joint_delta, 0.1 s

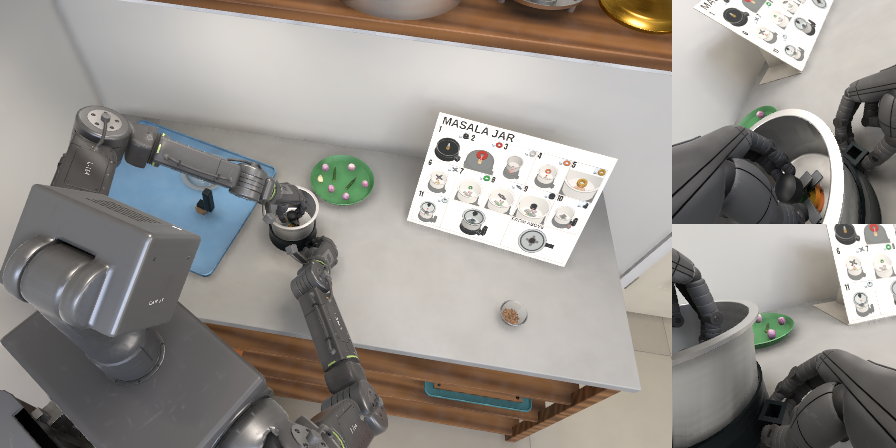R joints 29 5 -65 75 -11 -40 109, 524 131 24, 17 68 -71, 97 -25 0, 16, tips 13 23 104, 20 51 105, 5 52 105, -8 36 47, -18 35 43. L joints 78 52 -110 101 42 -38 58, 532 207 81, -3 0 -100, -95 31 3, 27, tips 13 -20 105, 20 -59 106, 6 -60 106, -8 -34 51, -19 -34 45. Torso joints 795. Base. Camera 43 -269 1082, 45 31 -83, 62 -78 5

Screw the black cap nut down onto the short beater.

R500500501500499500501485t503518494i498491497m499491496r500500500l500500500 L418445602523377201861498t500500500i500500500m500502499r500500501l500500500 B500500500
